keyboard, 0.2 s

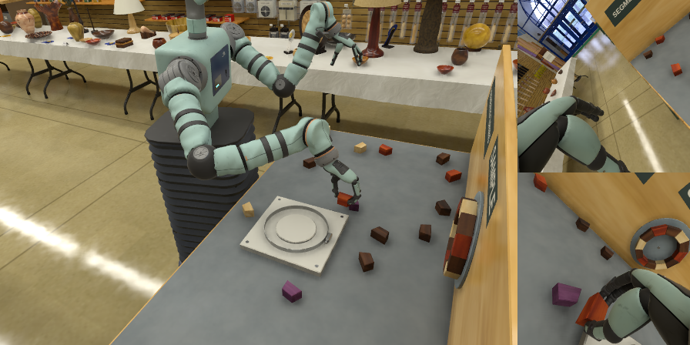R 189 615 764, 0 100 0, 77 0 -64, 30, tips 12 17 104, 18 61 105, 4 58 105. L 299 438 1353, 0 100 0, -97 0 24, 81, tips 13 10 103, 18 -89 104, 3 -90 105. Base. Camera 676, -4 56 83, 100 8 0

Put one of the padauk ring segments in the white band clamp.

R> a26 r15 s11 e6 x15
